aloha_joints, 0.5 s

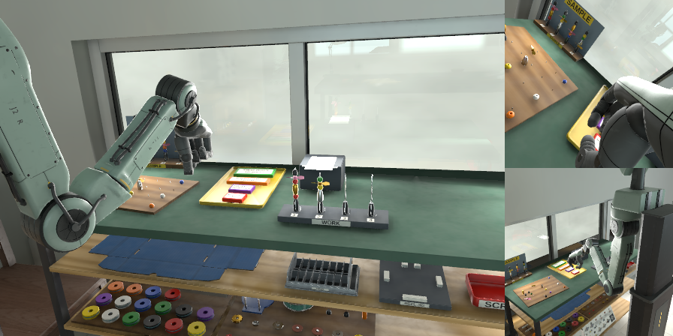R joints 19 4 123 21 -91 -27, 546 -65 112, 5 1 -100, 96 26 5, 6, tips 22 38 129, 24 75 131, 8 52 90, -14 48 79. Torso joints 672. Base. Camera -364 -591 466, 88 35 -32, 35 -94 -6
[0.333, 0.062, 2.145, 0.366, -1.595, -0.468, 0.05, 0.022, 0.038, 0.129, 0.024, 0.075, 0.131, 0.008, 0.052, 0.090, -0.014, 0.048, 0.079, 0.672, 0.000, 0.000, 0.000]

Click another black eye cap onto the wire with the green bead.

[0.026, -0.024, 2.177, 0.230, -1.484, -0.294, 0.05, 0.022, 0.039, 0.129, 0.024, 0.074, 0.131, 0.008, 0.052, 0.090, -0.014, 0.048, 0.079, 0.672, 0.000, 0.000, 0.000]
